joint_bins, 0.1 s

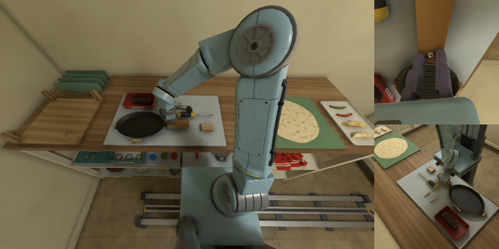R joints -6 26 44 121 -40 50 -54, 371 269 73, 0 0 -100, -95 -31 0, 17. Torso joints 474. Camera 11 185 589, 55 0 -83, 1 -100 0

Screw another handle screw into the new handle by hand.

135 131 137 128 120 132 90 59 128
